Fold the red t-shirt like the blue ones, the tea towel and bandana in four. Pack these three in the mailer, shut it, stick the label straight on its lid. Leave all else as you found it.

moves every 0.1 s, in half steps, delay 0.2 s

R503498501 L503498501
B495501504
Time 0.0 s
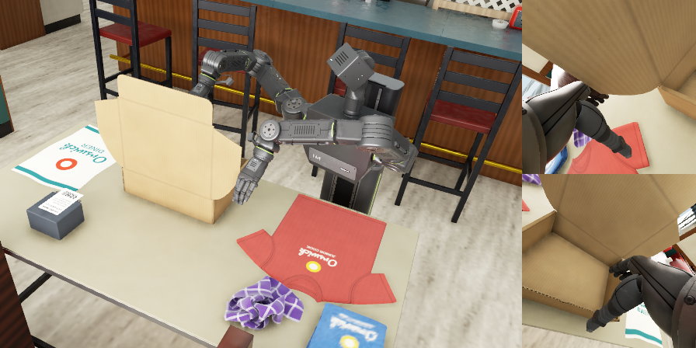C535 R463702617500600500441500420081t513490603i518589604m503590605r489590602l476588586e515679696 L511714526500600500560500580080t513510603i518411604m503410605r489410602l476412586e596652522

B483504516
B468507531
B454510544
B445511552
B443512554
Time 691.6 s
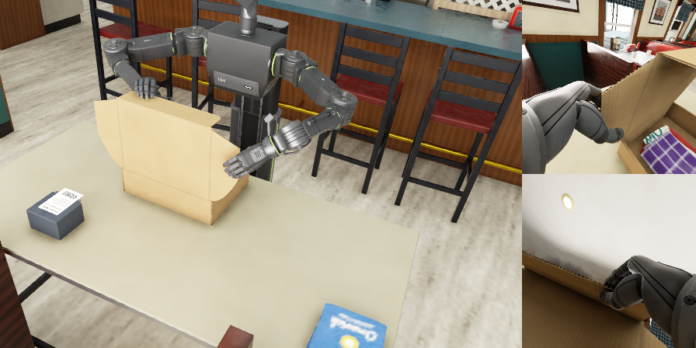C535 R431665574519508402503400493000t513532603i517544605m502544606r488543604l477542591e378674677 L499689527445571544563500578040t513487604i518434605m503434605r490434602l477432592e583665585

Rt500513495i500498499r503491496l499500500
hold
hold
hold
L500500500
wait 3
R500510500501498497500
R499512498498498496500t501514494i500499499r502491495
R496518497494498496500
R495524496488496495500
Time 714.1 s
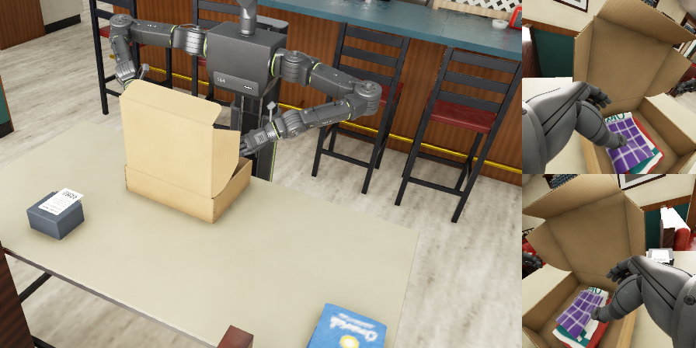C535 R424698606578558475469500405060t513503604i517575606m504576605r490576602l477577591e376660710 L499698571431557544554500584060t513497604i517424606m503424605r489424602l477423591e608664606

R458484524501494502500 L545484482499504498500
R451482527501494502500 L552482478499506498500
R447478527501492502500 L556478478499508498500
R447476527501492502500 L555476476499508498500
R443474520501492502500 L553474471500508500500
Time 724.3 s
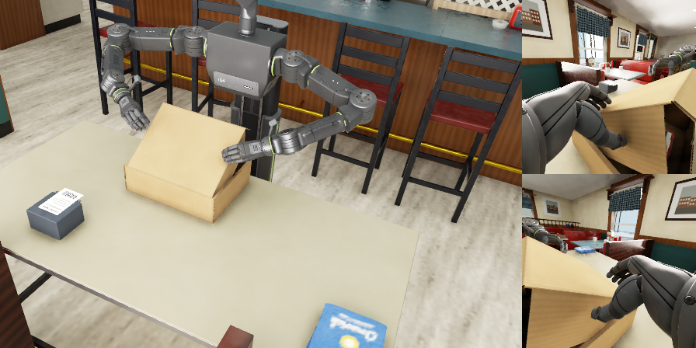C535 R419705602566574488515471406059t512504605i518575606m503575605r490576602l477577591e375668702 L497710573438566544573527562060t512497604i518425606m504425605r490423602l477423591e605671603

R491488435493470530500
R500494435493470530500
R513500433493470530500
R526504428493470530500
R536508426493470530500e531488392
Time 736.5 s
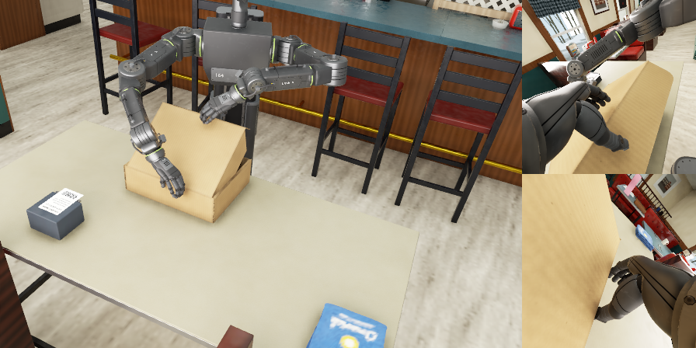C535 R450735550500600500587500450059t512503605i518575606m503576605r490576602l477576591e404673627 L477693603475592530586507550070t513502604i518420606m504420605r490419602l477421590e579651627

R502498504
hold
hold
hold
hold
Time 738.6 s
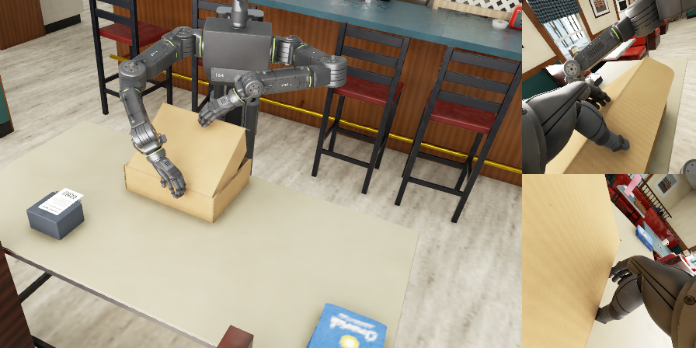C535 R451735550500600500587500451060t512503604i518575606m503576605r490576602l477576591e404673627 L476698604473593523586513550071t514503604i518419605m504420605r490419602l477421590e580652627

L502524504485500505500t498498501i499500500
L502524504483500506500
L502526504484500508500t497497501
L503526505486502507500
Rt502500501 L502526504486502507500t498494501i500502500m500502500r500504500l499500500e503520501
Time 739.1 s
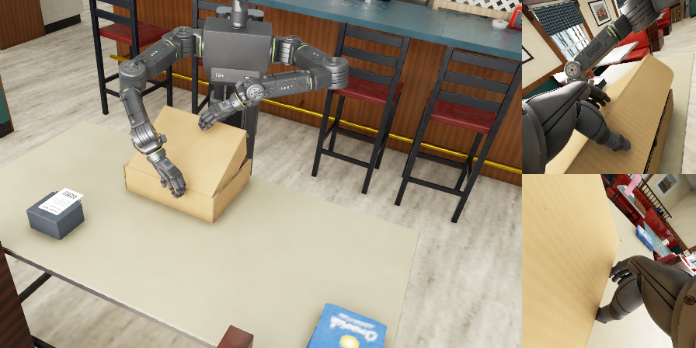C535 R451735550500600500587500451059t513503604i518575606m503576605r490576602l477576591e404673627 L476703604469594513585522548072t514504605i517419605m504420605r490419602l477421590e582654628

L502526504488500506500t498492501i500504501r500505500l500503501e503522501
L500526504488500506500
L499524503489500505500t498492501
L499522503491500505500i500502500r500501500
L500518500
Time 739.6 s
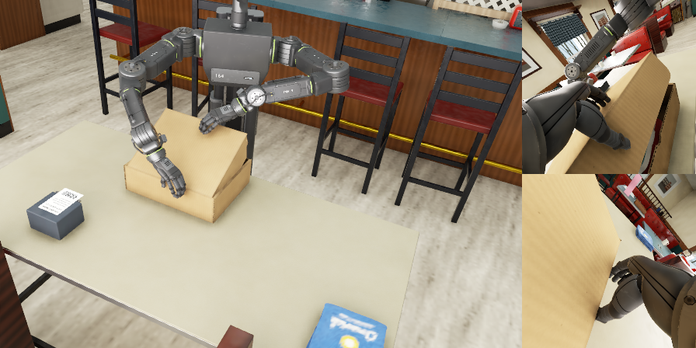C535 R451735550500600500587500451061t512502605i518575606m503576605r490576602l477576591e404674627 L476707605465593506584529546069t515502605i517421606m504421605r490423602l478425592e583657628

Rt503502500 L500514500496500502500
Ll499497499
hold
Rt503502500
hold
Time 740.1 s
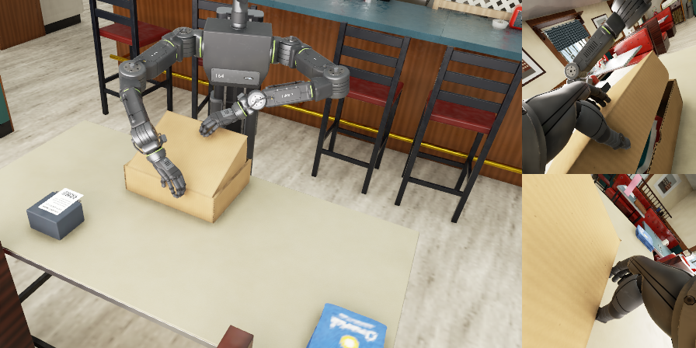C535 R451735550500600500587500451060t512503605i518575606m503576605r490576602l477576591e404674627 L476711605462593502583533544068t515502605i518421606m504421605r490424602l478425592e584662629

hold
Rt503501500 L497502499
L496504497
L495506496
L497510495
L496514497497500499500
L497518499494500501500
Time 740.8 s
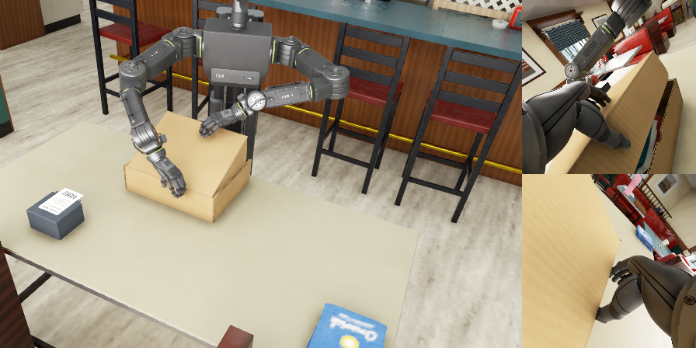C535 R451735550500600500587500451059t512503604i518575606m503576605r490576602l477576591e404674627 L476711604462593502583533545068t515502605i518421606m504421605r490424602l477424591e584662629

Rt504500500 L498520501
L500522500493500504500
L501520502493500504500
L502522504491500505500
L500522504490500503500
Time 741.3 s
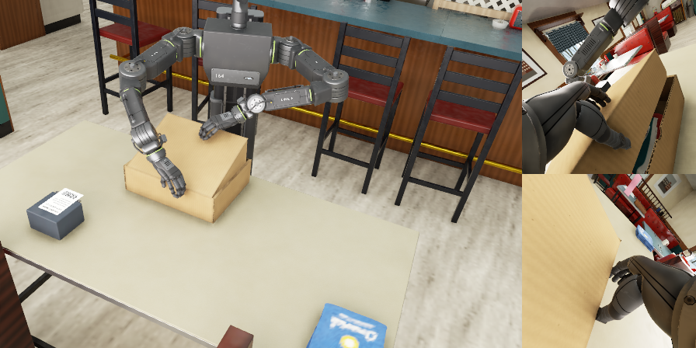C535 R451735550500600499587500451060t512503604i518575606m503576605r490576602l477576591e404674627 L476714604462592500583535544068t515502605i518421606m504421605r490424602l477424591e584666629

L501520506490500503500
L501520506490500503500
L501520506491500505500
Rt505500501 L501520506491500505500
L503518505491500505500
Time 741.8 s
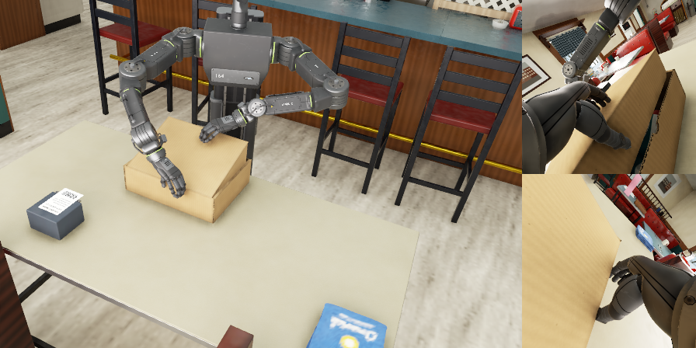C535 R451735550500600500587500451060t512503604i518575606m503576605r490576602l477576591e404674627 L476718605459591494582540541068t515502605i518421606m504421605r490424602l477424591e586675631

L502512504493500504500
L502508504495500503500
L499506503
hold
Rt505501500
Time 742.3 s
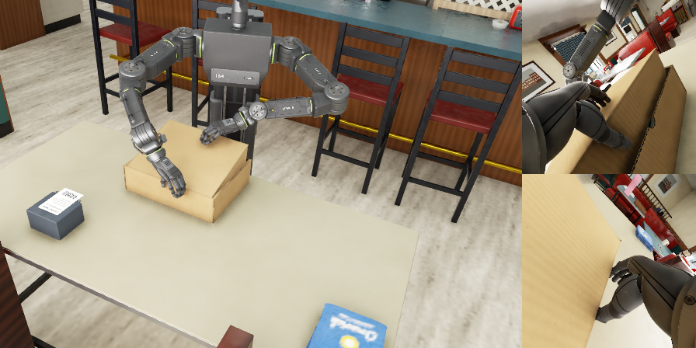C535 R451735550500600500587500451061t512502605i518575606m503576605r490576602l477576591e404674627 L477721606457590489581544539068t515502605i518421606m504421605r490424602l477424591e587680633

hold
Rt505502500
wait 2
L498498501501500497500
L498496501502498495500
L499494503504496489500
L499494503506496486500m500501500
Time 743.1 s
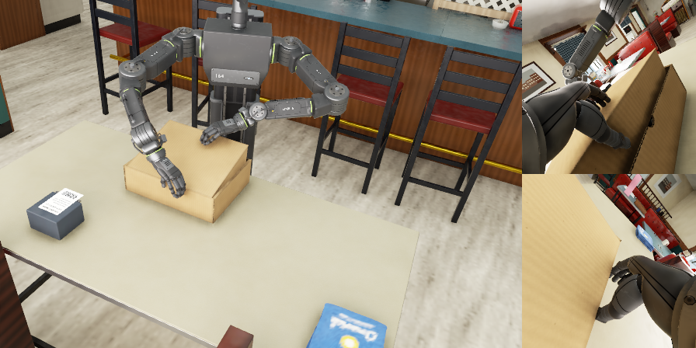C535 R451735550500600500587500451060t512503605i518575606m503576605r490576602l477576591e404674627 L477721606458590489581543539068t515502605i517421606m504421605r490424602l477424591e587680633

L497492504507494483500
Rt505501500 L498494505510494479500
L498494505509494478500t497494500
L498498505511494477500
Rt505501500 L501500506511494477500t498492500i500503500r500501500
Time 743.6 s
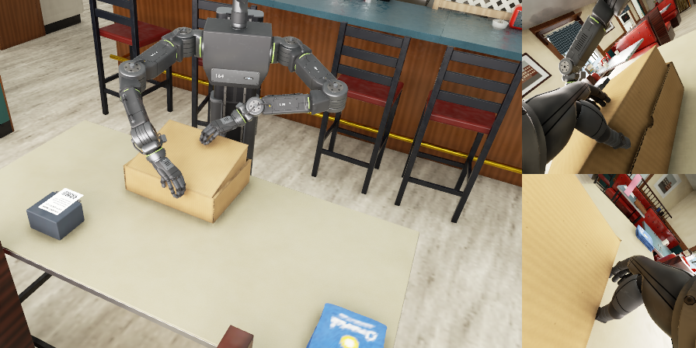C535 R451735550500600500587500451060t513503604i518575606m503576605r490576602l477576591e404674627 L477720606468594492584532545068t515502605i517421606m503420605r490424602l477424591e584675630

Rt505501500 L499502507511494478500t498491500i500504500m500503500l499500500e469464480
L499504507510494479500t498493500r500502500
L499506507510494479500t498496500m500504500r500502500l500501500
L499508507509492478500t498498500i500502500
Rt503500500 L500512509509494478500t498500500i500501500m500503500
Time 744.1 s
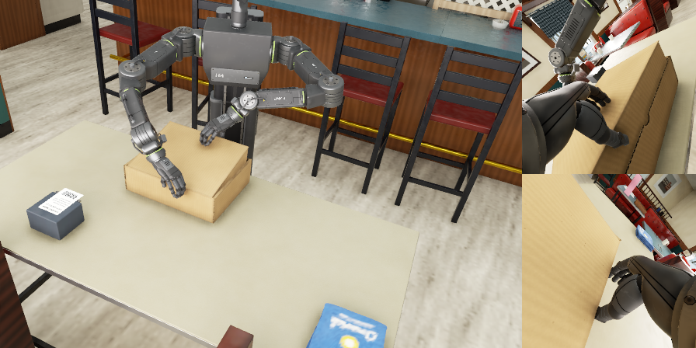C535 R451735550500600500587500451059t514504604i518575606m503576605r490576602l477576591e404673627 L477721607481598498585518550063t515497605i517422605m504420605r490426602l477425592e580670627

L502516508508494480500t498501500
L502520508507496483500t499500500m500503500r500501500l499498499
Rt501500500 L502524508506496486500r500502500l499499499
Rt500499500 L501524506506496490500t499502500i500497500m500498501r500492500l499490497
L501524506504498494500
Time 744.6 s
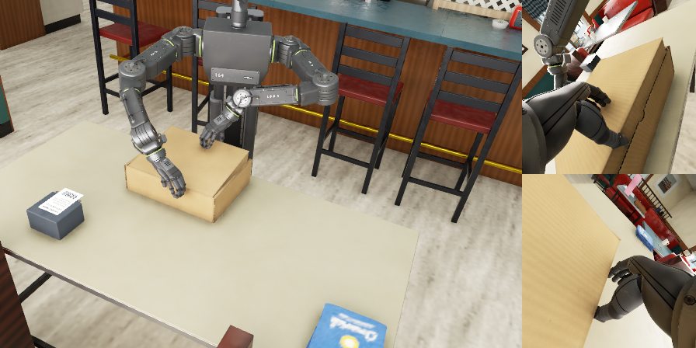C535 R451735550500600500587500451059t515504604i518575606m503576605r490576602l477576591e404673627 L477723608494600502584504554063t513498605i517423605m504422605r490427602l478428593e575667624

Rt499499500 L502520504t500504500m500497501l499493498
L502514504l499495498
L501508502m500498500
Rt499500500
hold
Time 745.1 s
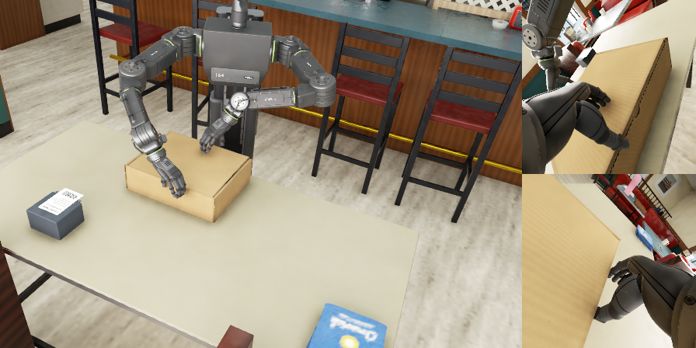C535 R451735550500600500587500450060t514503604i518575606m503576605r490576602l477576591e404673627 L478727609497600504584500555069t513502605i517420605m504420605r490419602l477420590e572668623

Rt499500500 Lm500498500
hold
Lm499497500
L501502502
L501504502
L501506502
L501508502
L501508502
Lm500499500
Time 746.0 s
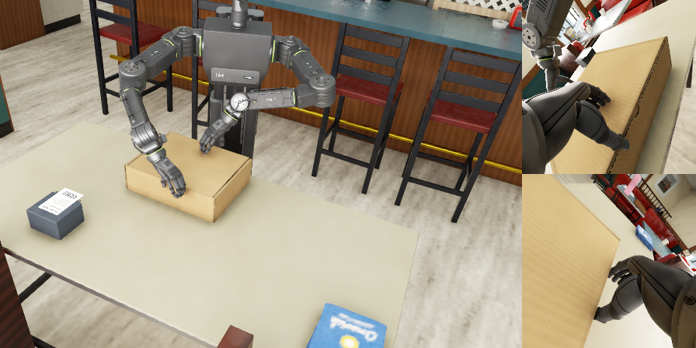C535 R451735550500600500587500450060t513503604i518575606m503576605r490576602l477576591e404673627 L477728609497600504584500555070t513502605i517420605m503419605r490419602l477419589e572669624

hold
hold
R501490502t500504500i500498500m500497500r500497500l499497500 L502498504
R498482501t500509500i500493500m500492500r500491500l499492500 L502492504m501500501
R495464498t500513500i500489500m500488500r500488500l499488500 L501482502
R491450496t499512500i500489500m500488500r500488500l500491499 L499472503m500501500e501474497
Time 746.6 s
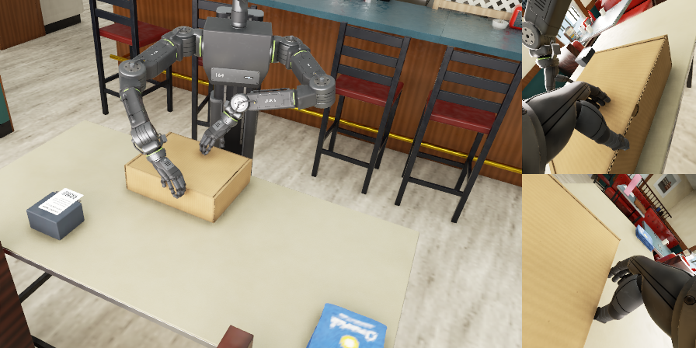C535 R451735550500600500587500450057t513505604i518574606m503574605r490574602l477574592e404673627 L478729609497600504584500555070t513502605i517420605m503418605r490419602l477419589e572669624

R483438493497502499500t500502500i500499500m500499500r500496500l500498499 L499466503
R475436490495506498500t500509499i500496500m500498500r500497500l500498500 L501464502498500501500
R465444493489514496500t500502500i500497500m500498500 L503470501499502503500
R461454498486520494500t500504499i500495499m500497499 L504474495497502504500
R453462501482524491500t501511498i500491498m500494499 L505480493497504504500
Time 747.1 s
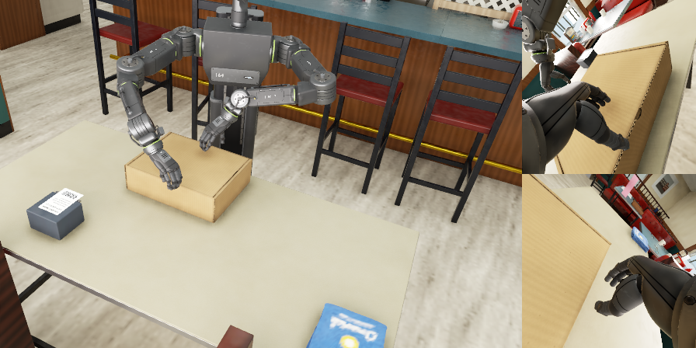C535 R448726548500600498586499449037t513515604i518565606m503565605r490563602l477565591e402669627 L477724609497600504584500555070t513502605i517420605m503419605r490419602l477419589e572665623

R448466504479526490500t500501500i500498500m500499500e442484541 L505484488
R443470507479526490500t500507499i500496500m500498500e442484545 L506486486497504504500
R437472509479526490500t499493501i500504501m500501501 L509488482496504505500
R435476513479526490500 L510488479
R430476513479526490500 L511488477496502505500
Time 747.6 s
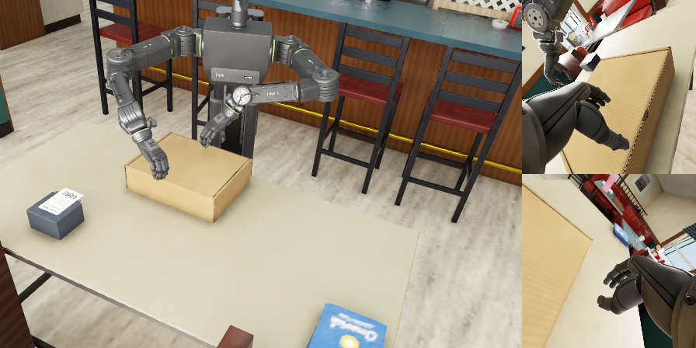C535 R439718547504599486577488437023t513523603i518558605m503560605r490562602l477563592e391665634 L478720607495600503585503553070t513502605i517420605m503419605r490419602l477419589e574663624

R429478514479526490500i500501500 L511490474497502504500
R427482515479526490500 L511492474497504504500
R427486515480526492500 L513492473496504505500
R426488513480526492500 L513494473
R428490512480526492500e469496545 L512492471496502505500
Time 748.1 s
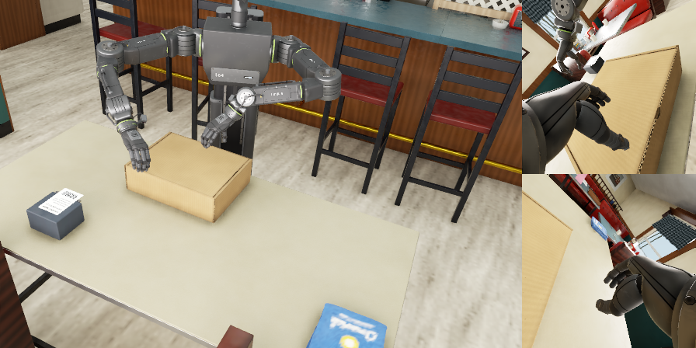C535 R425714549507595471563473427030t512518604i518561605m503561605r490562602l477563592e380664646 L480718602492600501586506551070t513502605i517420605m503419605r490419602l477419589e576662625

R429490511478526491500e473496540 L512494471497502504500
R432494508478526491500e478498536 L512492471496504505500
R437496508478526491500e481508537 L511494474
R439500504479524490500 L511494474495504503500
R439500504479524490500 L511492474
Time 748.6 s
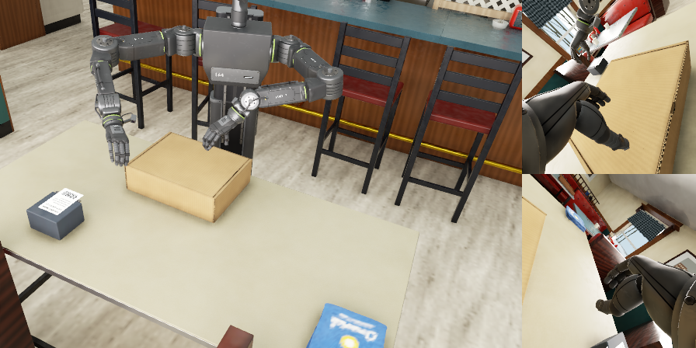C535 R408712550505589455546458422030t512518604i518560605m503561605r490562602l477563592e372664657 L482717595490599498587510549070t513502605i517420605m503419605r490419602l477419589e579662626

R436502501479524490500 L513492473497504504500
R431504501478526493500 L513492473497504504500
R428506499478528493500 L512492471496502505500
R425508498478528493500 L512494471496502505500
R427510497478528491500 L511494470496502505500
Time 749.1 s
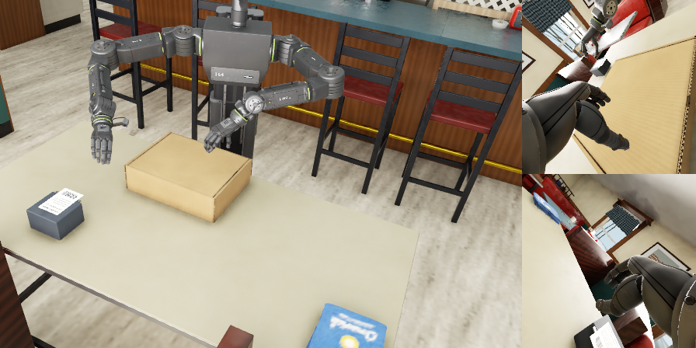C535 R397712550503582444531446422030t512518604i518560605m503561605r490562602l477563592e370671663 L484716590488599497588512546070t513502605i517420605m503419605r490419602l477419589e579661626

R430512495478528491500 L511494470497504504500
R435514495478528491500 L513494469497504504500
R439518495478528491500 L511494470
R448520495480528492500 L512496471497502504500
R458524492480528492500 L511496472496502505500
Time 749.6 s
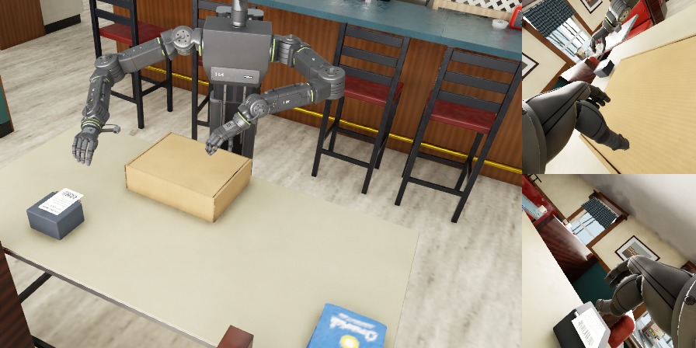C535 R383714548497573432514433427030t512518604i518560605m503561605r490562602l477563592e372688668 L485715583485599495588515544070t513502605i517420605m503419605r490419602l477419589e580662626

R470528490480528492500 L509498473496504505500e497504499
R481536489478528491500 L507498474
R490546489480526492500 L506498477496504502500
R495556491483524493500 L503498480496502502500
R502552495488518495500 L503498487496502502500
